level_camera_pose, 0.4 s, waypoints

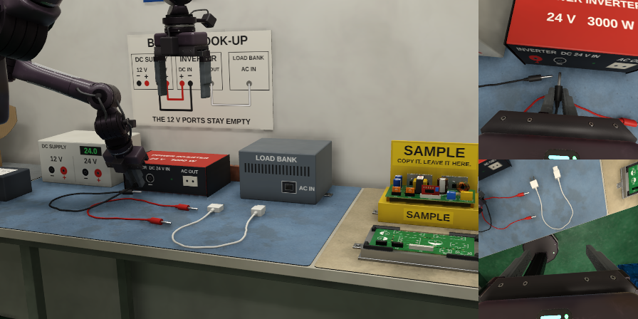R -123 125 1199, 0 100 0, 81 0 -59, 110. L -306 415 1557, 18 87 46, 93 0 -37, 15. Base. Camera 468, -1 23 97, 100 4 0
R469531550500600500581500441110 L424604639518587546593500463015 B500500500

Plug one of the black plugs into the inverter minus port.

L426604646519586547593500463000
